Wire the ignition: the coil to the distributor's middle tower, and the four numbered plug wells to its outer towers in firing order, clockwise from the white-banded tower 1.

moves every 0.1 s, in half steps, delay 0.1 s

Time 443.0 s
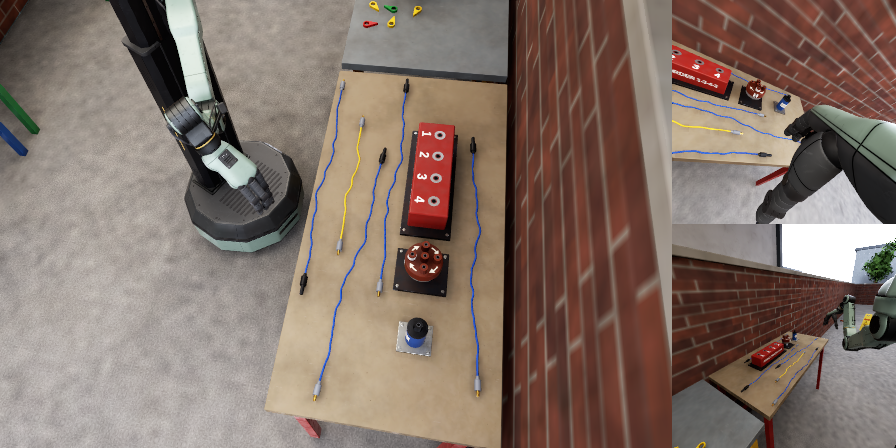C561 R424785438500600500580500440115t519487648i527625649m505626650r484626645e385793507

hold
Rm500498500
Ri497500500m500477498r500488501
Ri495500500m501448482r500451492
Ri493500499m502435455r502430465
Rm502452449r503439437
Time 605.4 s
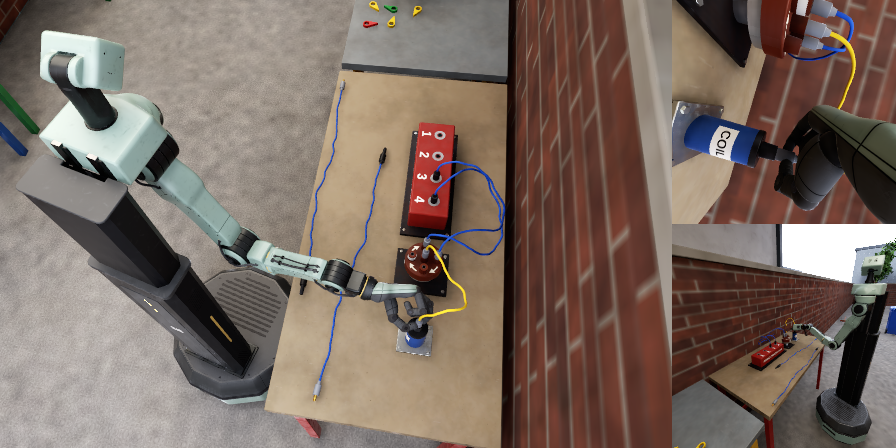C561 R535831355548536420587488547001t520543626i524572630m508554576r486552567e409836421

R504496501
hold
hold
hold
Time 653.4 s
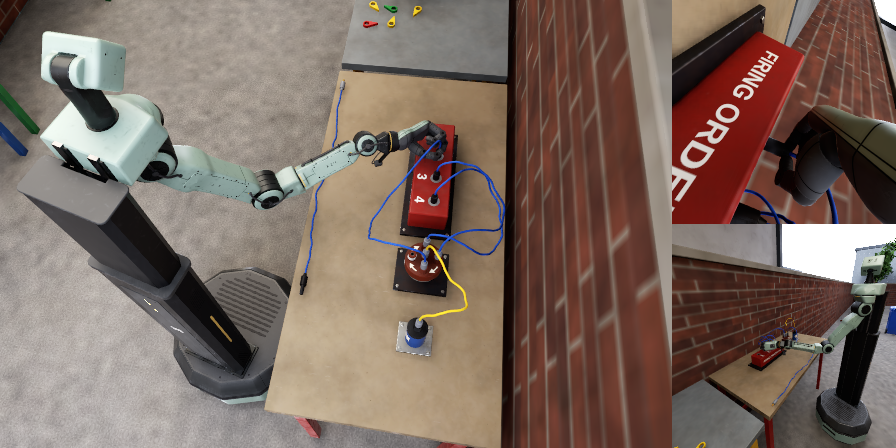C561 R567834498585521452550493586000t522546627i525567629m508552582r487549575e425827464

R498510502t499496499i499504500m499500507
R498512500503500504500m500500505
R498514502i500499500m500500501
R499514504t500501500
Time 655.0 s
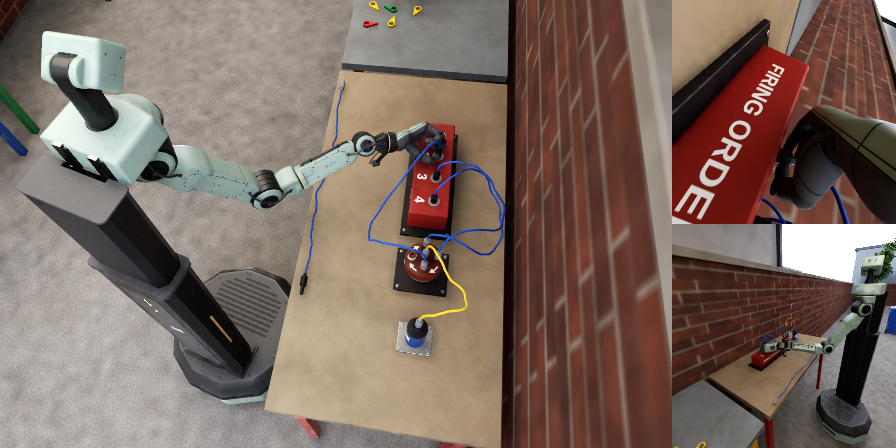C561 R565838500585524452550493586008t522536629i524574631m508553590r487548579e425827464

Rt501509496i502492495m500500498r500500499
Rt503522490i504481488m500499496r500500497
Rt504532481i506473479r500500496
Rt504530482i506473480m500500496
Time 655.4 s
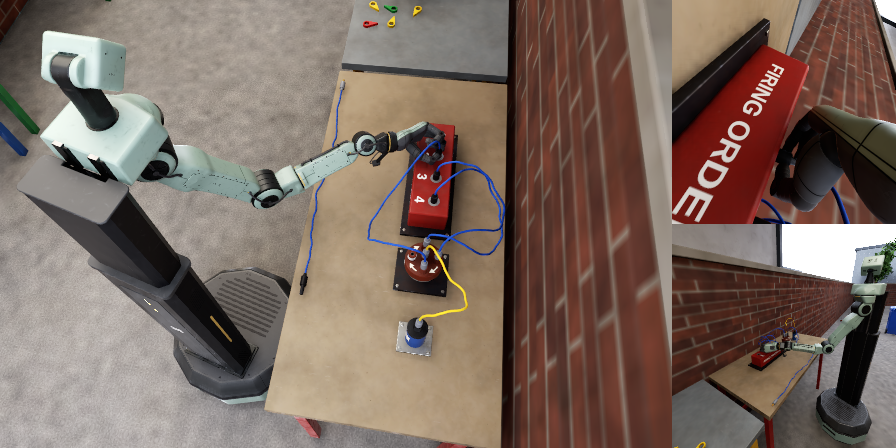C561 R566838500585524452550493586005t522537628i525570630m508552588r487548578e425827464

Rt504531483i506471480m500500496r500500497
Rm500500496r500500497
Rm500500496r500500497
Rt505530482i507471479m500500496r500501497
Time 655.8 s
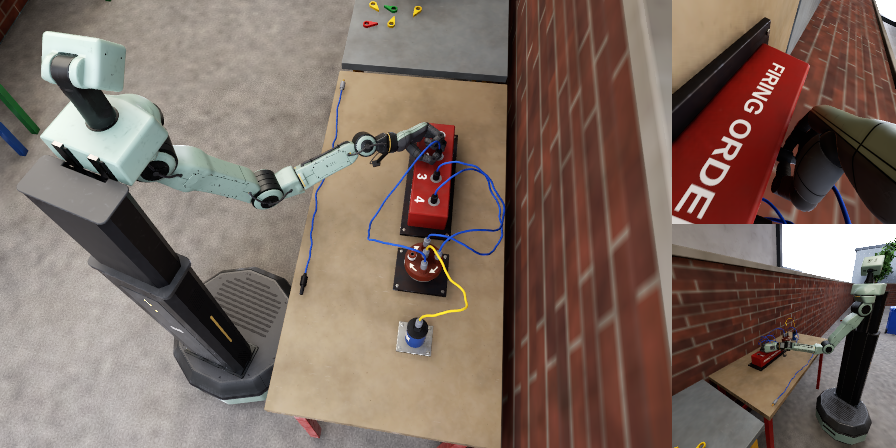C561 R566838500585524452550493586003t522539628i524571630m508552583r487548574e425827464

Rm500500496r500501497
hold
R500496502m500501497r500501497
R500494500
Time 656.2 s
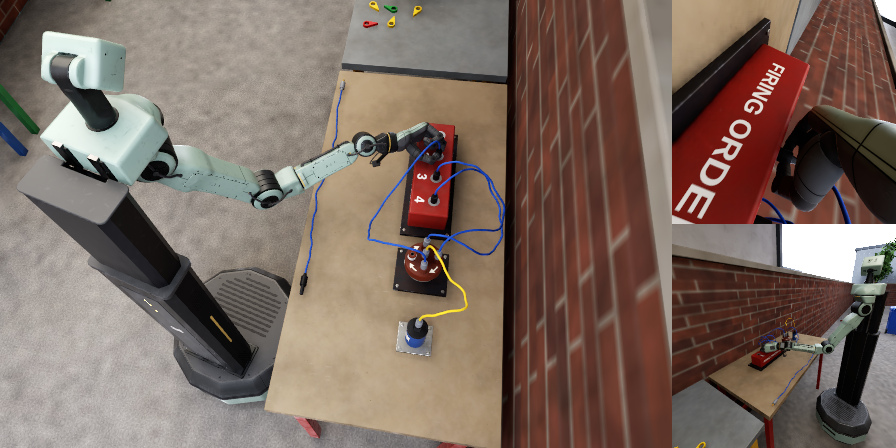C561 R566838500585524452550493586003t522539628i524571630m508552578r487549571e425827464

hold
Rm500501499r500502499
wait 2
Rt502519491i504480489
Rt500503499i500496499r500499500
Rt500499500i500499500
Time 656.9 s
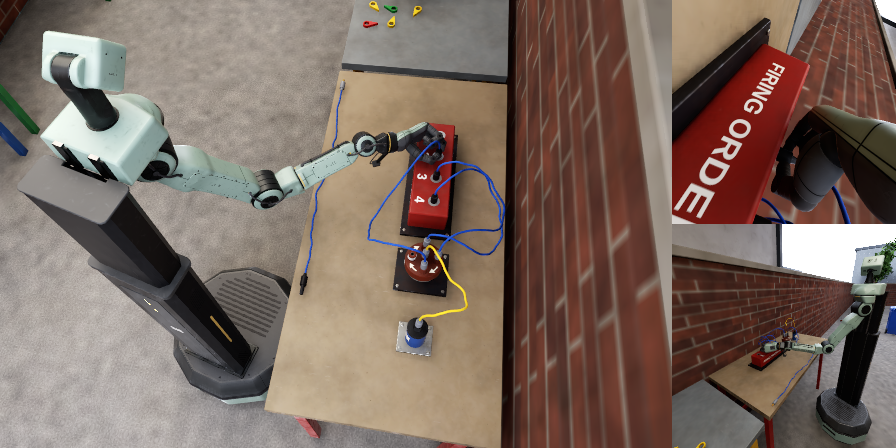C561 R566838500585524452550493586004t522539628i524571630m508554576r487552568e425827464

Ri500501500
Rt500500499
Rt499500499i500500499
Rt499496500i499503499
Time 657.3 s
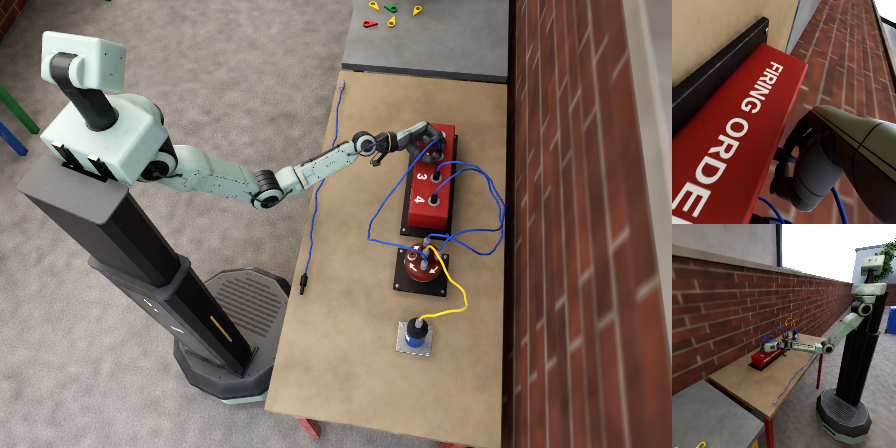C561 R566837500585524453550493586007t523537628i524573631m508554576r487551568e425827464

Rt499492502i499508499m500499506r500498505
Rt499492501i499509499m500499507r500497507
Rt500497500i499505500m500500507r500498509
R494500503t500502499m500500507r500500507
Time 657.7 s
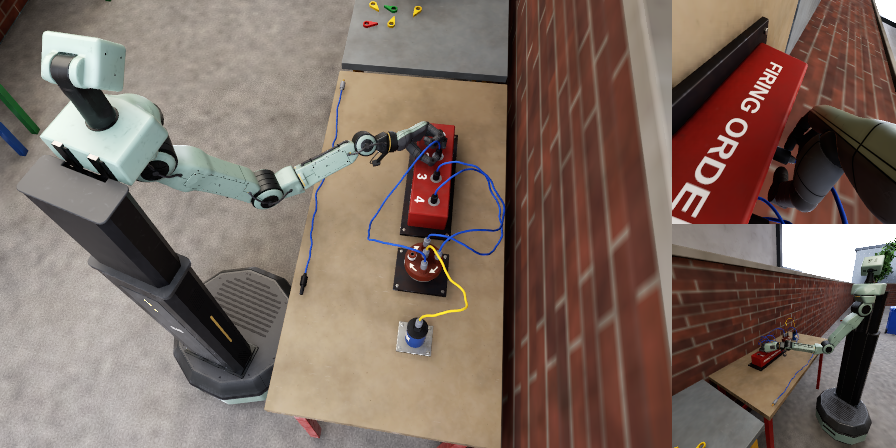C561 R566837500585524452550493586019t522529629i523581630m508553582r487548573e425827464

R483496509i500499501m500500506
R472492514502502502500m500499505
R458488514509508505500m500500503r500500501
R442484517515514506500
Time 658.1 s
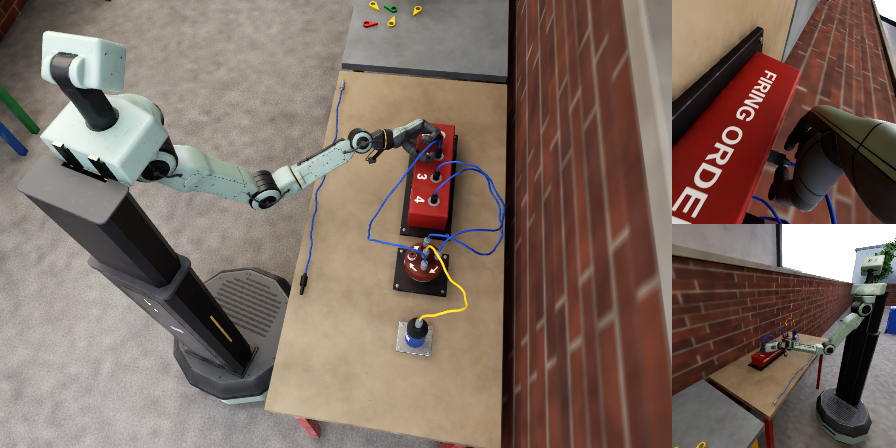C561 R561836502584526452551492585016t522532628i523581631m508552588r487549579e423828464

R422482518519516507500
R406482520522516509500
R406484522527516508500
R414488523530516510500
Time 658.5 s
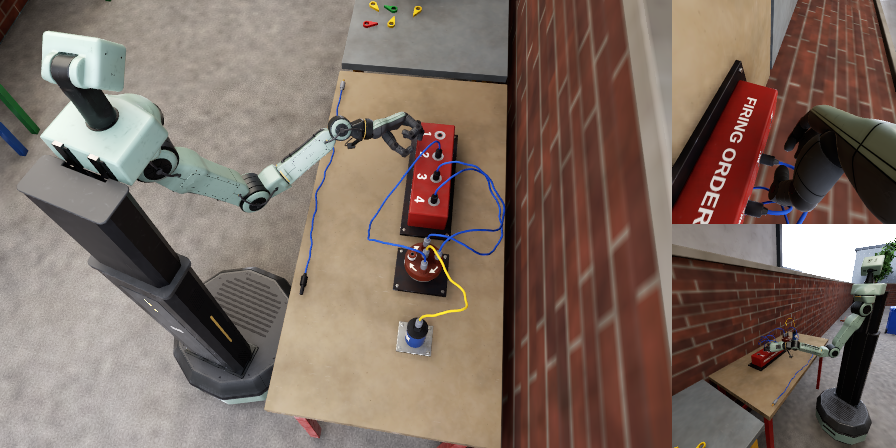C561 R543833506577538448561483577016t522532628i523580631m508553589r487549579e413833465

R423492526532516509500
R432496530534514511500
R437502538534512511500
R440506545534512511500
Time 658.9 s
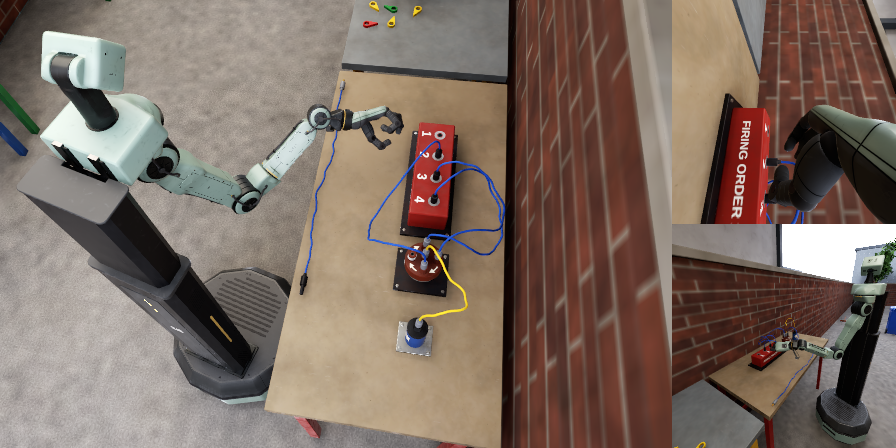C561 R526832512568556453570470565016t522532628i523580631m508553589r487549579e405836466

R443508551534512513500
R446510557534512513500
R447514564533512515500
R446516571531512516500
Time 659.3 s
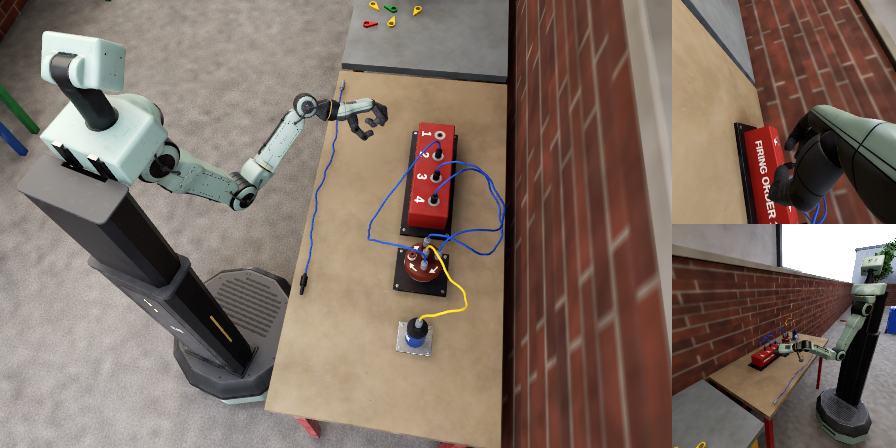C561 R513835524558573464578462549016t522532628i523580631m508553589r487549579e402836469

R446520575531512516500
R445524577531512518500
R447524581531512518500
R449528582531514520500
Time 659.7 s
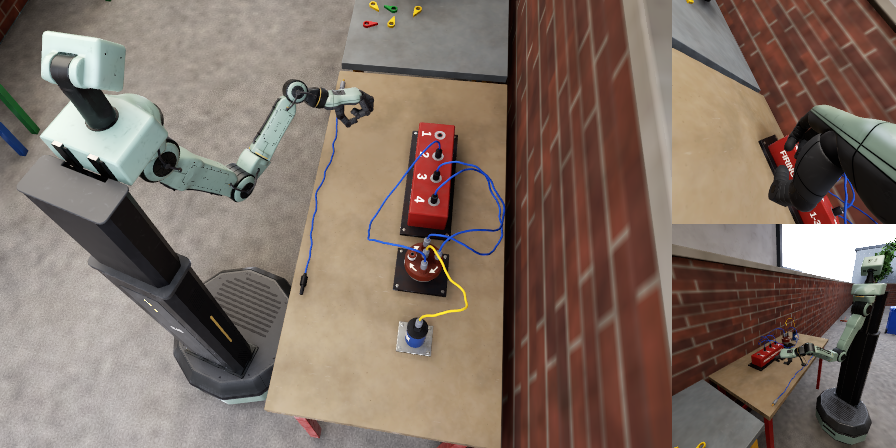C561 R501840541546586479587462532016t522532628i523580631m508553589r487549579e401834476

R451528582529514520500
R457528581527514520500
R466526582527516520500
R472524581529516520500
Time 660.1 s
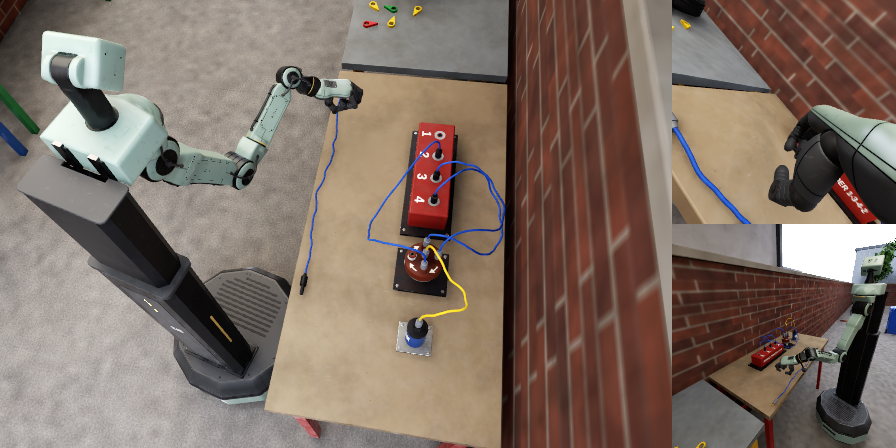C561 R490847560531595494594470514016t522532628i523580631m508553589r487549579e401830485

R477522578527518520500
R483520575527518520500
R491518576527518518500
R494518572525518519500
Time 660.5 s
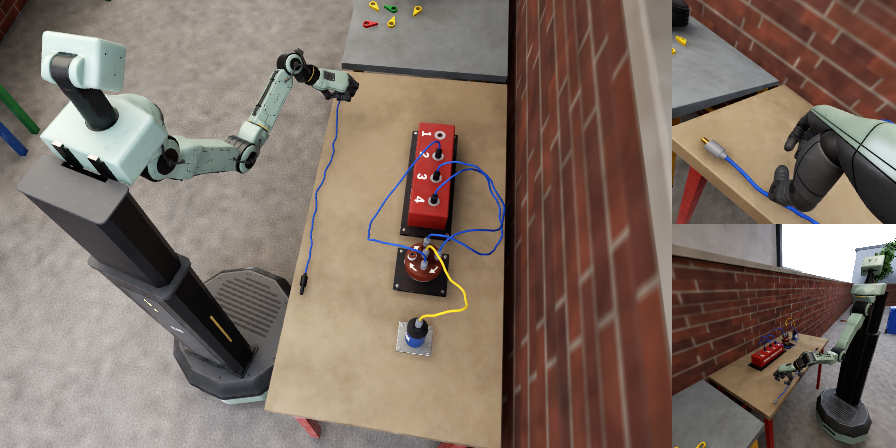C561 R485852578516598511599484496016t522532628i523580631m508553589r487549579e403823495

R497516563523516517500
R499518551518512513500
R501518536511506506500
R502514524505504503500
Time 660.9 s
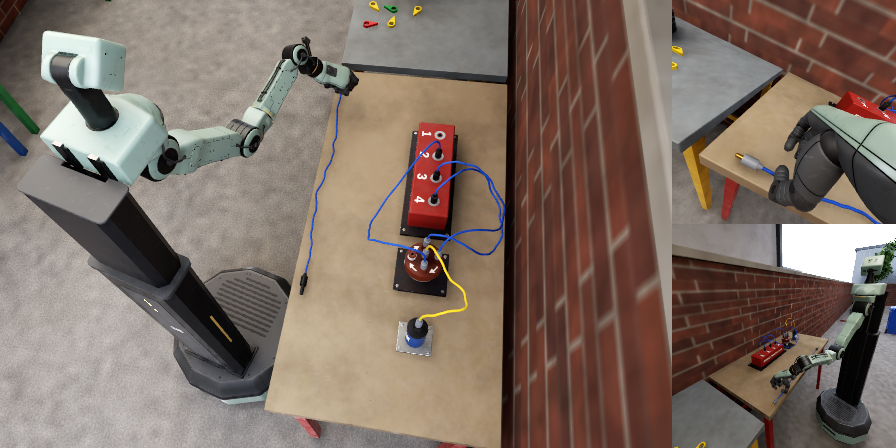C561 R484857592507597524599497483016t522532628i523580631m508553589r487549579e407815504

R500508512
R501504504
hold
hold
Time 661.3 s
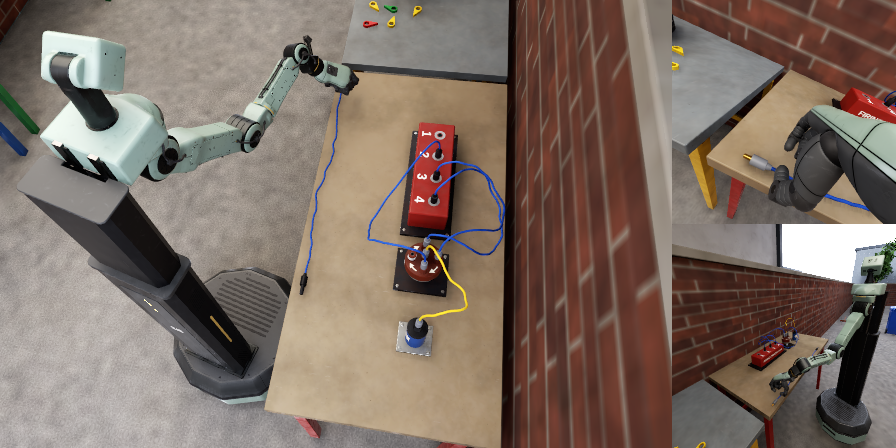C561 R484858595507597525598498482016t522532628i523580631m508553589r487549579e408812506

R501508510500498500500
R503516522500496500500
R504524530502496498500
R504532530502496498500
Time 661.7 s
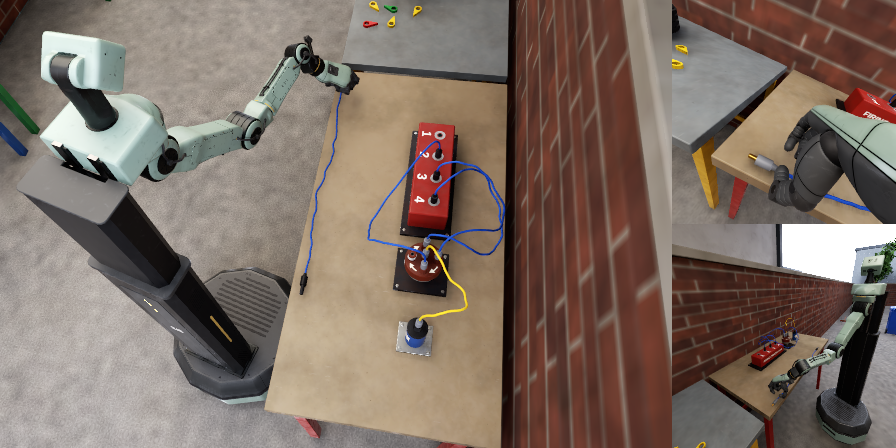C561 R484861598506597525599498484016t522532628i523580631m508553589r487549579e409810508

R502536524
R500534516
R499526506
R500514502
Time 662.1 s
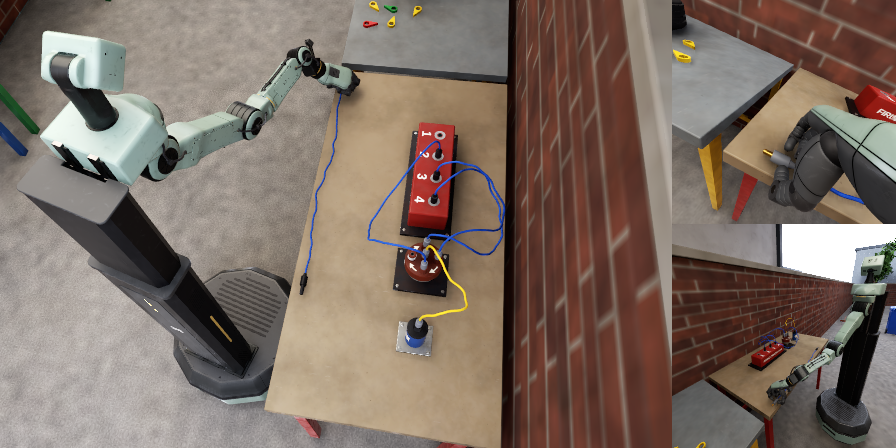C561 R485868602507597525599497485016t522532628i523580631m508553589r487549579e410804512

R500506500
R500502500
hold
Rt500500501
Rt500501501i500498500
Rt500504501i500495500
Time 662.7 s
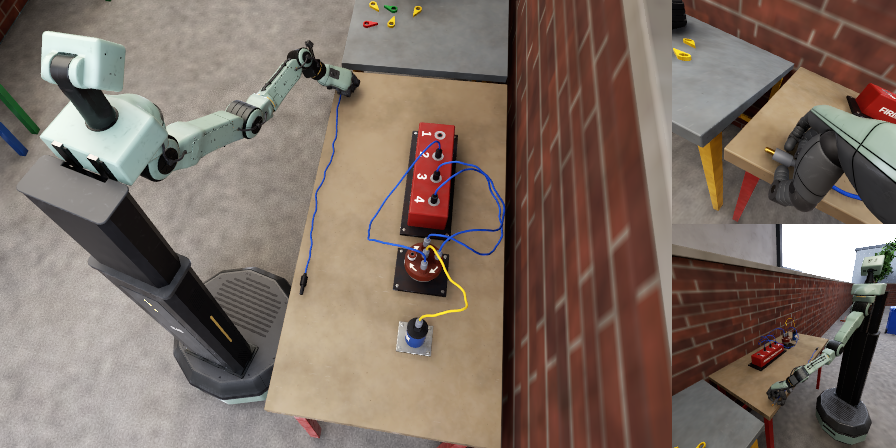C561 R485869602507596526599497485015t522532628i523580631m508553589r487549579e410803513

Rt500505500
Ri501495500
Ri501494500
hold
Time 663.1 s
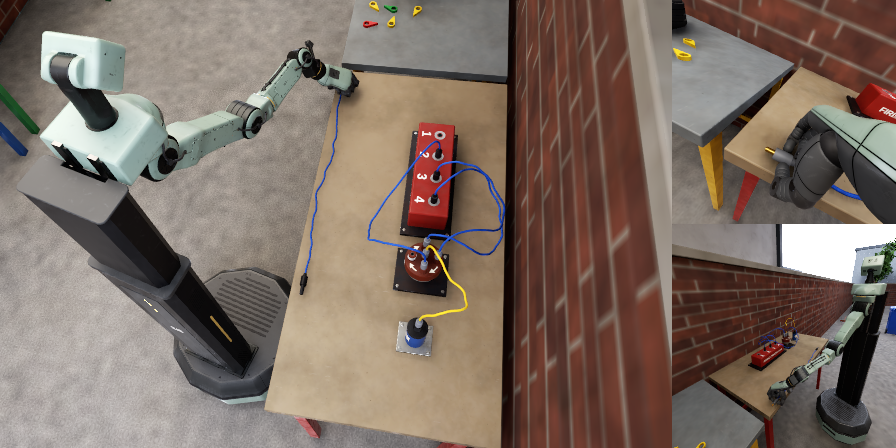C561 R485869602507596526599497485009t522536629i523576631m508553589r487549579e410803513

Rt500502500i501494499
Rt500500499i500497498
Rt501506497i501493496m500500497r500500497
Rt501511494i502489493m500500496
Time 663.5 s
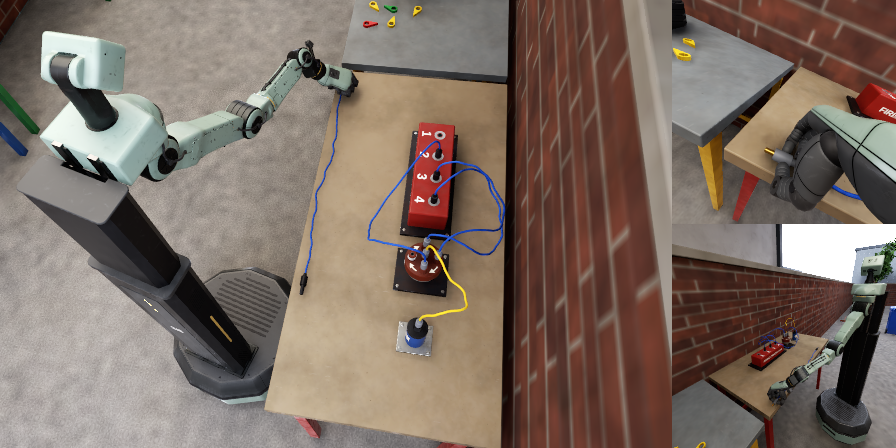C561 R485869602507596526599497485006t522537628i524571631m508553589r487549579e410803513

R500498500t501513495i502488494r500500496
R502488500m500500496r500500497
R508478499t501507498i501493497m500500496r500500497
R525474494500502500500t501505499i501494498m500500496r500500497
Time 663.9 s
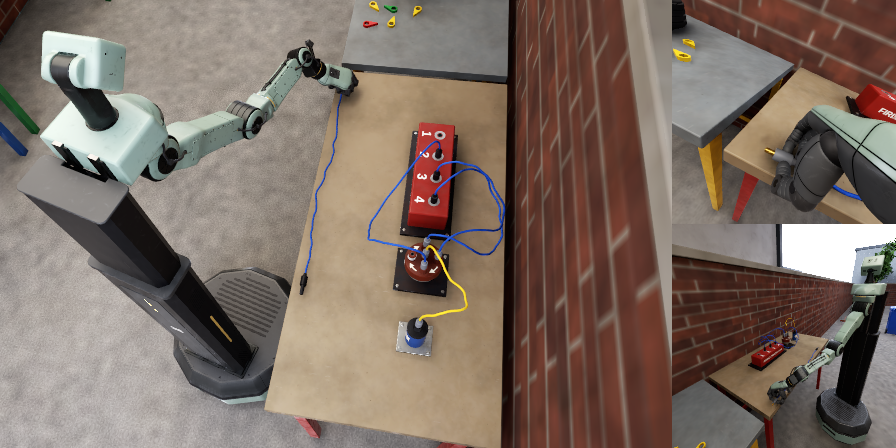C561 R485868602507596526599497485004t522538627i524570630m508553584r487549575e410803513

R545476489500506500500m500500496r500501497
R560482485500508500500m500500496r500501497
R568490484500508500500r500501497
R556496486500506500500m500500497r500501497
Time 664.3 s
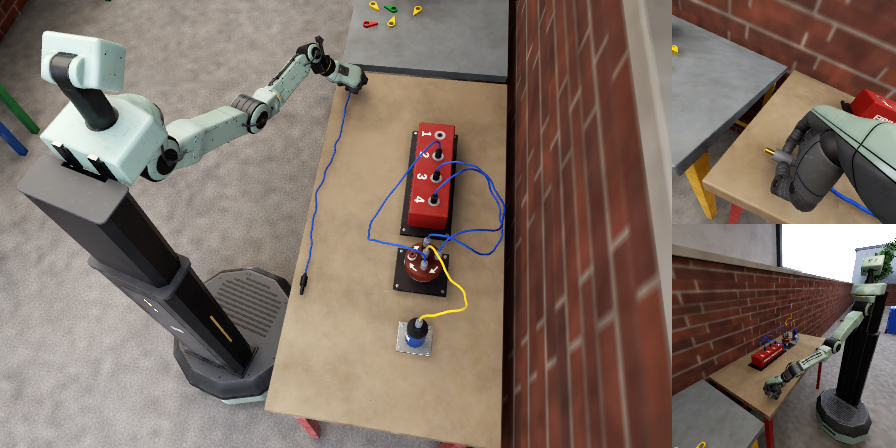C561 R494864600508596525598497482005t522538628i524571631m508553580r487550571e415798514

R537498490500504500500t501508497i502492496m500501497r500501497
R523500495500504500500t501510496i502490495r500501498
R518500495t501511495i502489494r500501499e523430521
Rt502512495i502488494e514454514
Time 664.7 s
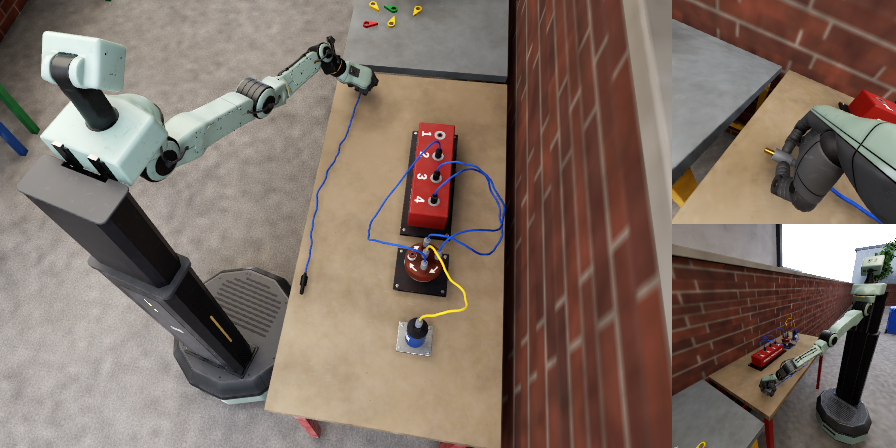C561 R504864598508596525597497478005t522538628i525570631m508554576r487551568e423785518

R502500498t502511495i502490494
Rt501509496i501491495
Rt501505498i501495497r500501499
hold
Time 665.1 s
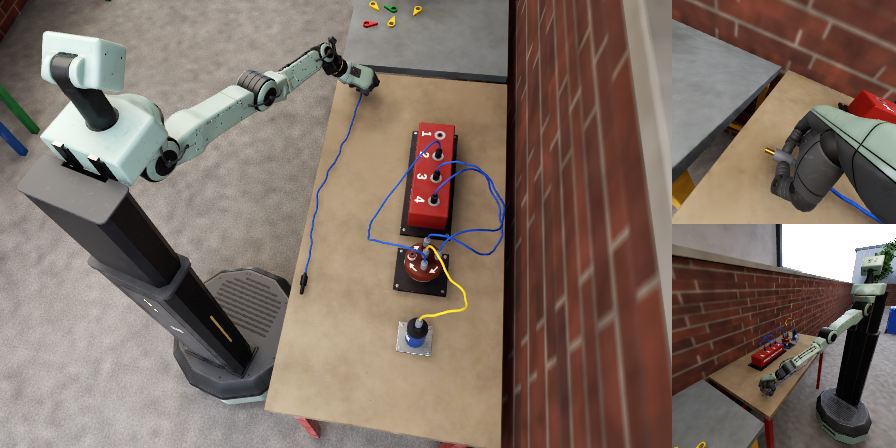C561 R505864597508596525597497477005t522538628i524570630m508554576r487552568e425779519

hold
R505502495e495536482
R508502487500496500500e490576471
R507504481500494500500t501507497i501494497r500499501
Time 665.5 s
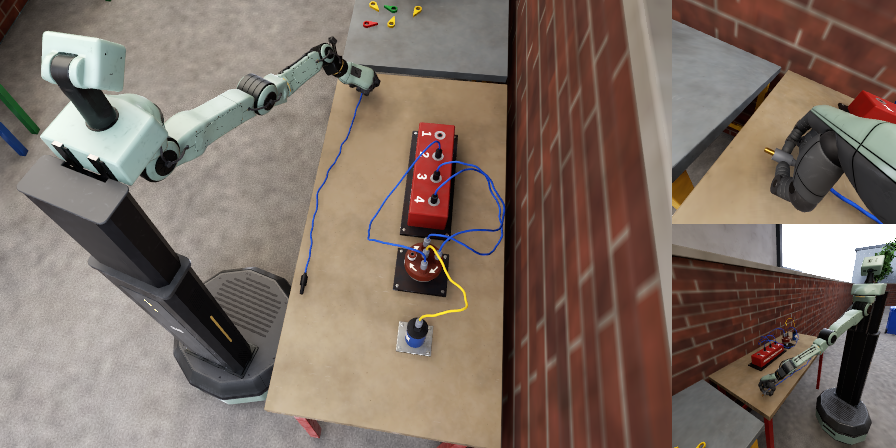C561 R505864597508597525598497478005t523538628i525570630m508554576r487552567e424782518

R507502481500494500500t501506498
R510504482500496500500
R510510482500494500500
R511518478500494500500
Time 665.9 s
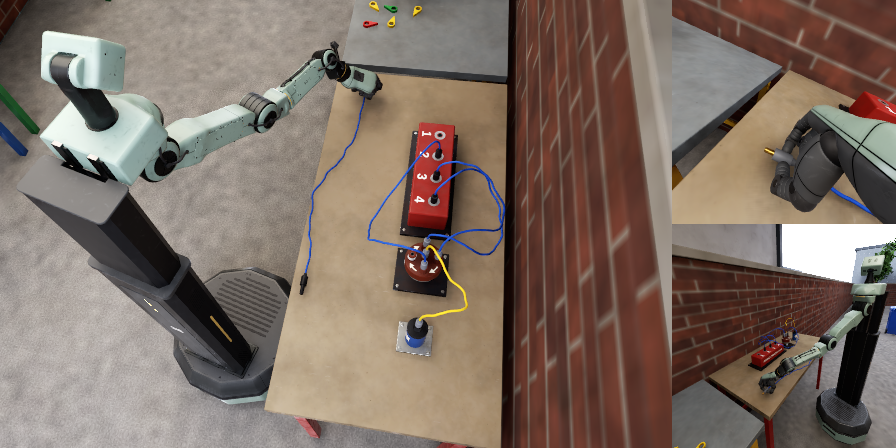C561 R507865593507597525598497482005t523538628i525570630m508554576r487551568e423795512

R509520480500496500500
R505514491
R500510498500498500500
hold
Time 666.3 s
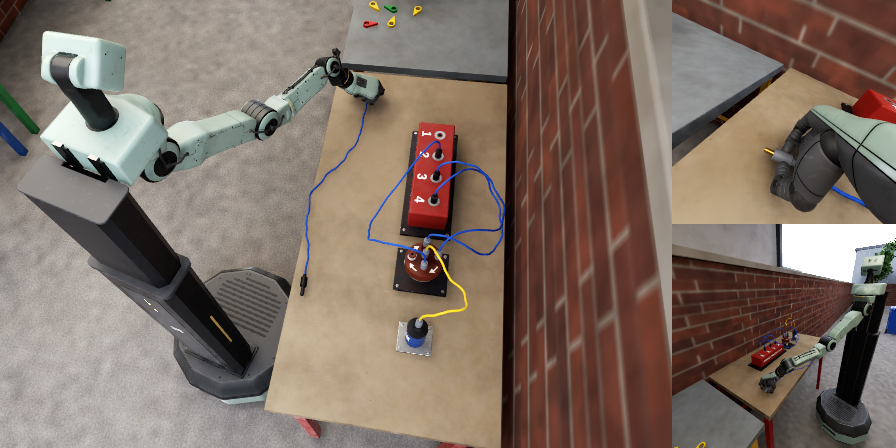C561 R509869590506597525599498485005t523538628i525570630m508554576r487551568e423799508

R500500500
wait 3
Rt500504499i500497499
Rt500501500i500499500
Rt500499500i500501500
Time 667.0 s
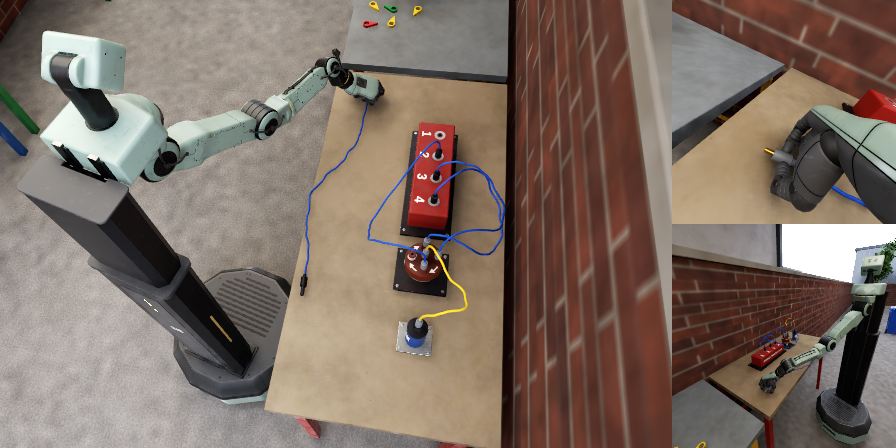C561 R509869590506597525599497485005t523538628i525571631m508554576r487551568e423799508

hold
Rt500499499i500501499
Rt500499500
Rt500495500i500504500
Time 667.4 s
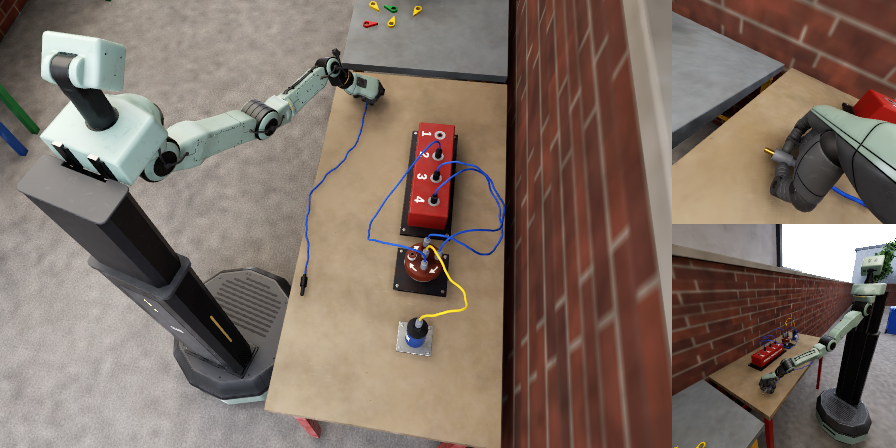C561 R509869590506597525599497485008t522536628i525572631m508554576r487551568e423799508

Rt500493500i499509500m500499506r500498505
Rt500496500i499507500m500498509r500499506
Rt500500501m500498509r500499506
R500492500m500500507r500499507
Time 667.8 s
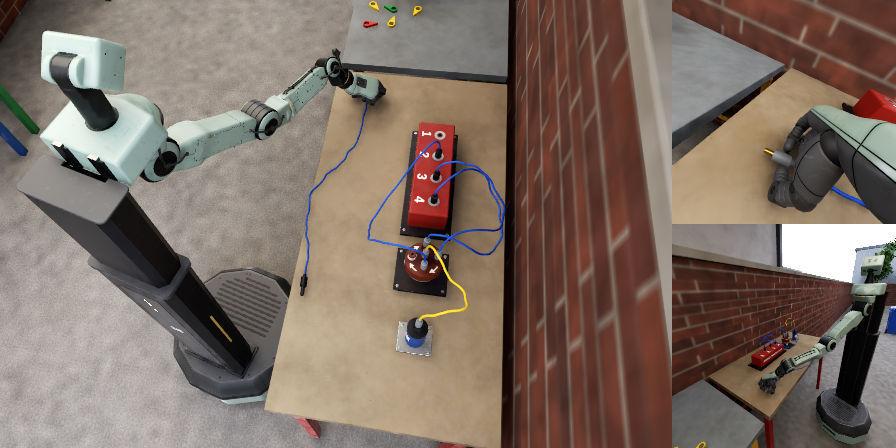C561 R509869590506597525599497485017t522530628i524580630m508552581r487550571e423799508

R500470500t500502500i499500500m500501505
R490458498r500499505
R465468495m500500502
R442488490m500500501
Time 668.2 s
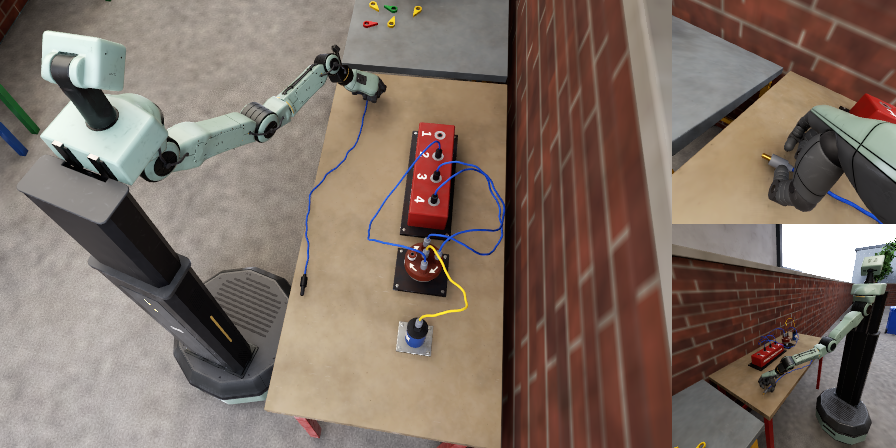C561 R509865590506597525599497485015t522532629i523580630m508552588r487549578e422802507

R438494479
R441494468
R441492458
R443490444496500501500
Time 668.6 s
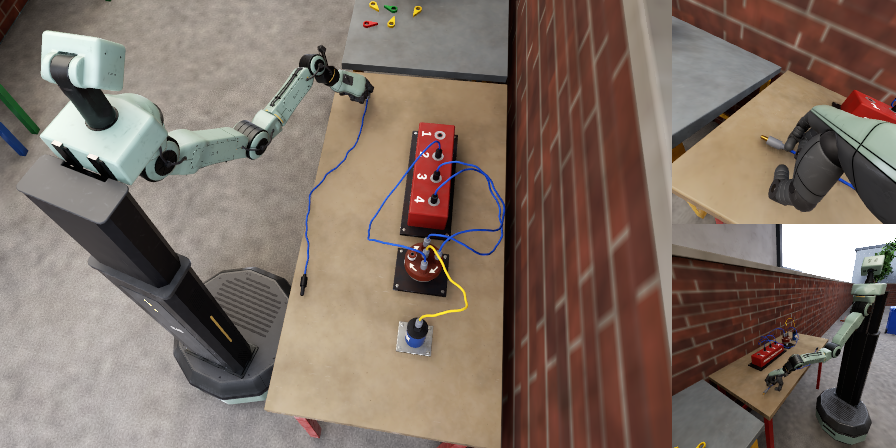C561 R495861585507596525599497485014t522533628i523580630m508552589r487549580e413815500

R443488432494500501500
R446488419492500503500
R450488410490502503500
R455488403488502502500
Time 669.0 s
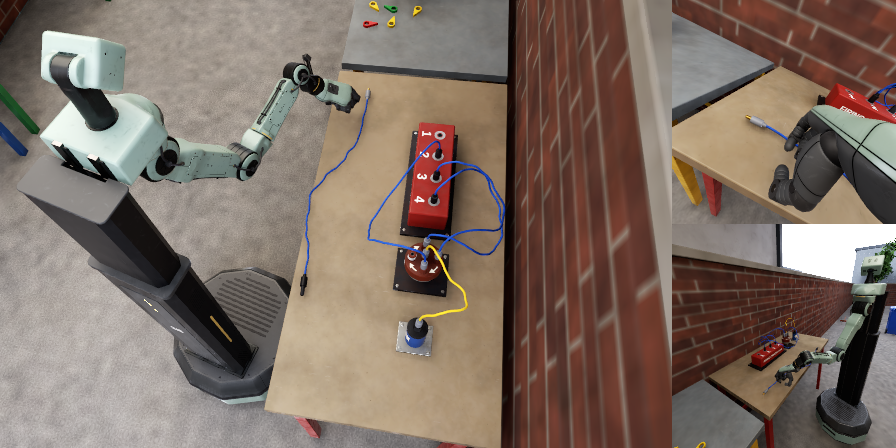C561 R484858573507597523599497485014t522533628i523580630m508552589r487549580e403827489

R459488401486500502500
R463488400486500504500
R467488400486502504500
R471490399486502502500
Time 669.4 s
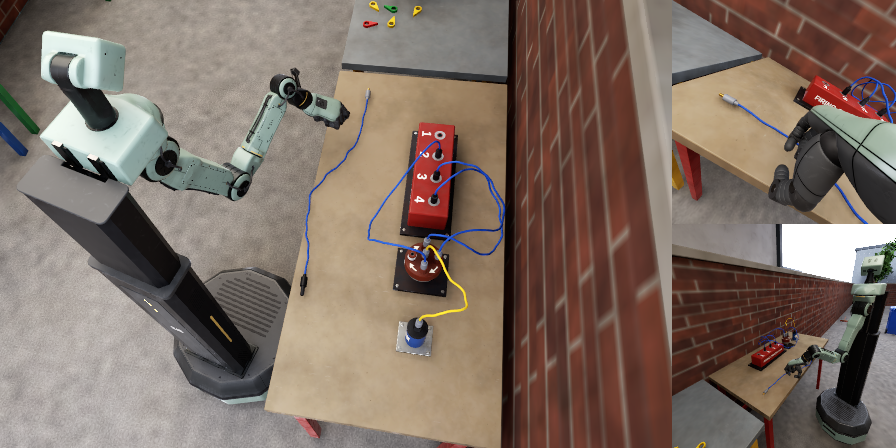C561 R474855549505599515599497485014t522533628i523580630m508552589r487549580e396836476

R475490397484500502500
R475490397484500504500
R477490396486502504500
R479490396486502502500
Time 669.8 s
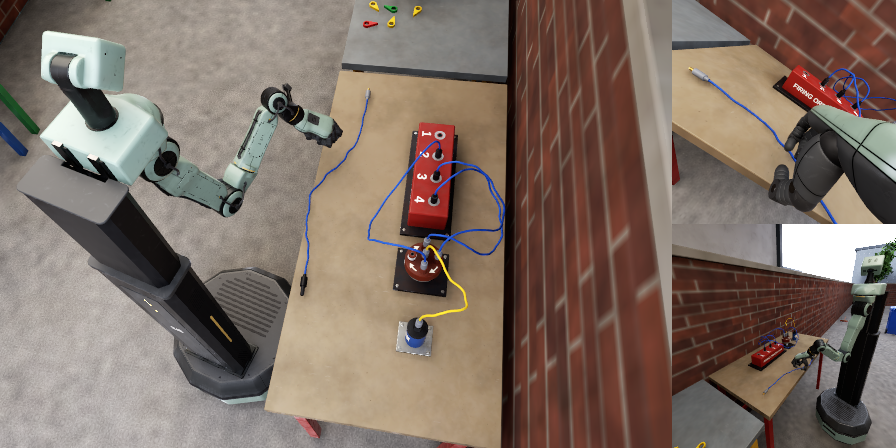C561 R468852526504600505599497485014t522533628i523580630m508552589r487549580e390841465

R481490396484502502500
R483492395484502502500
R483494395484502502500
R484492393484502502500
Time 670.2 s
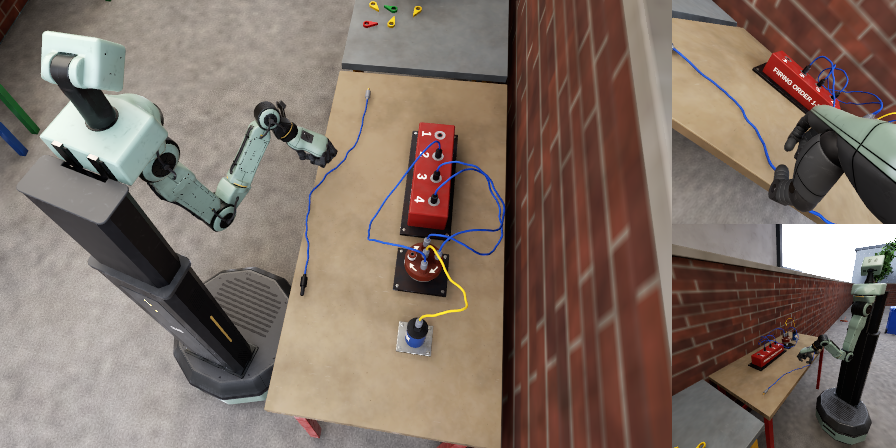C561 R463850503503600496599497484014t522533628i523580630m508552589r487549580e384844454

R484492393484502502500
R486494395484502502500
R486496395484502502500
R488496395484502502500
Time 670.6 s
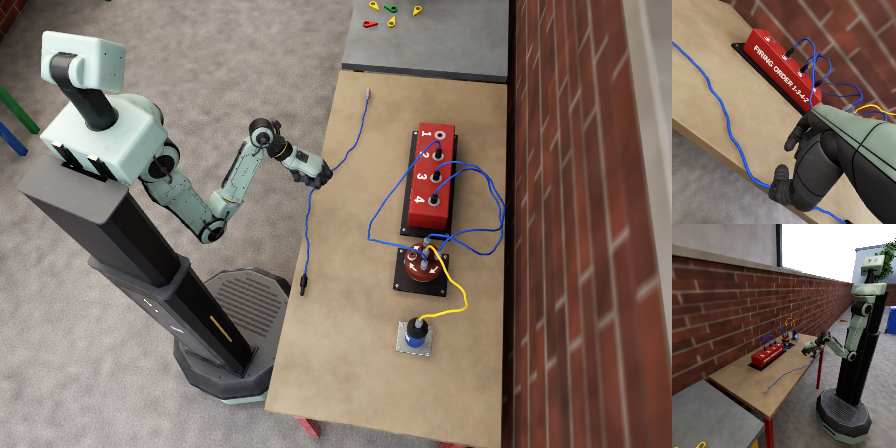C561 R460848480501599485599496483014t522533628i523580630m508552589r487549580e377845445

R488496395484500502500
R488498395484500502500
R490500392484502502500
R492500392484502500500
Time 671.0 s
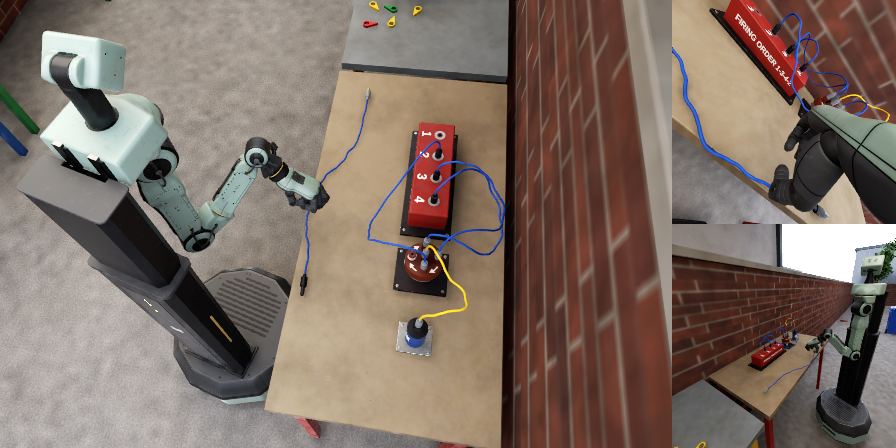C561 R457848456499597476599497483014t522533628i523580630m508552589r487549580e368845438

R492502394484502500500
R492504394482502503500
R492508394482502503500
R492512394482502501500
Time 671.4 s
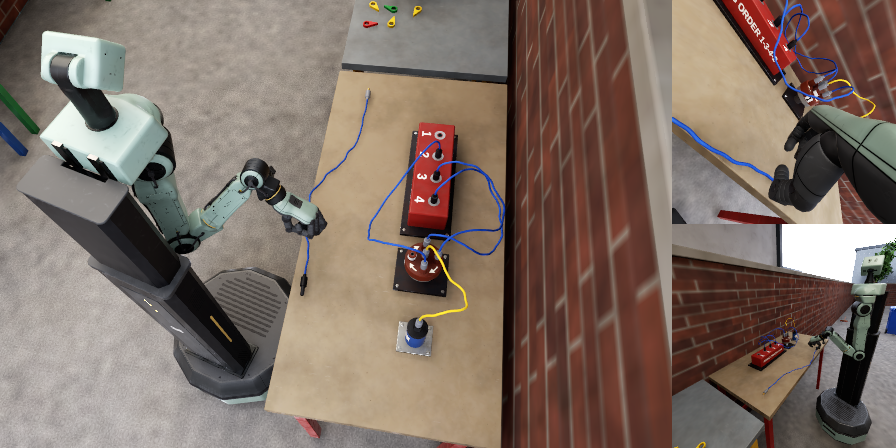C561 R455848436498594467598496483014t522533628i523580630m508552589r487549580e359845437

R495516396482502501500
R494522406482502501500
R497528422484502500500
R498532448488500502500
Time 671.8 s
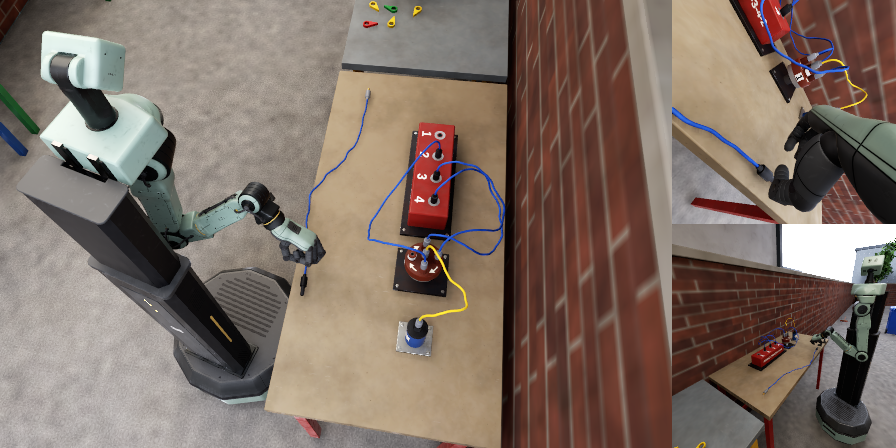C561 R453851410496589455598496482014t522533628i523580630m508552589r487549580e352844441

R500530472
R500520488
hold
R500502498
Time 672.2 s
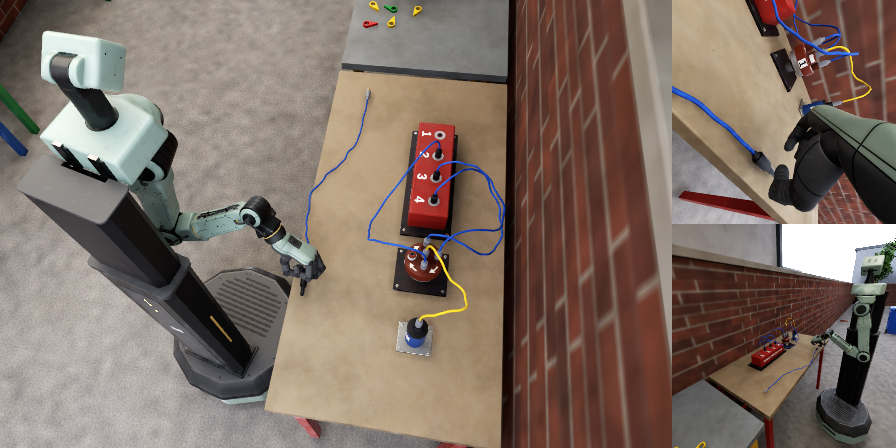C561 R453856402495587450598496482014t522533628i523580630m508552589r487549580e349843443

hold
hold
hold
R500508500496496499500
R500518500490492499500
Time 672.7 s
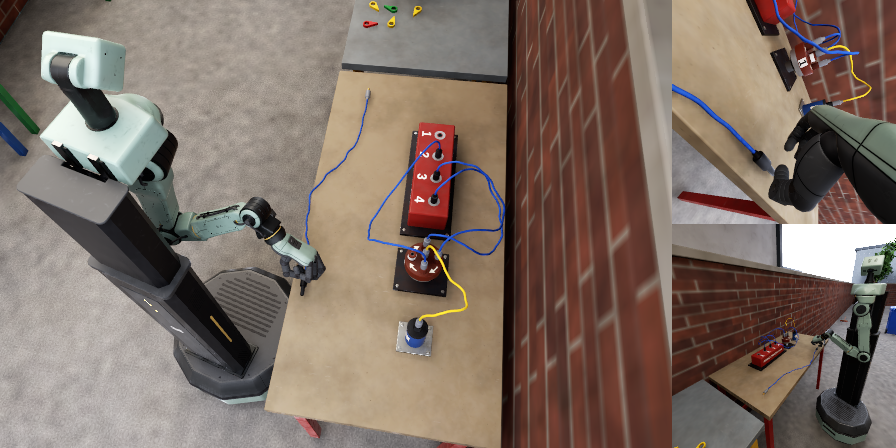C561 R453857402495587450598495482014t522533628i523580630m508552589r487549580e348843443

R498526502486490502500
R498532500486488502500
R500536500492490499500
R500538500496496499500
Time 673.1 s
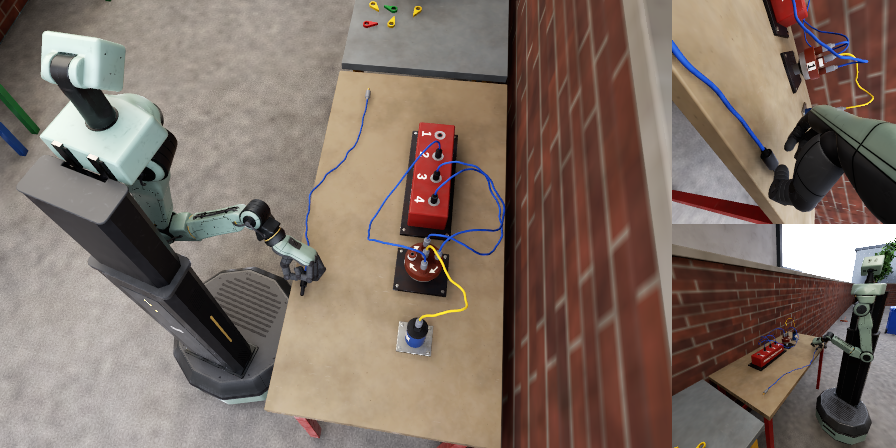C561 R453862402498582442599495490014t522533628i523580630m508552589r487549580e343841443

R500528500
R500516500
hold
hold
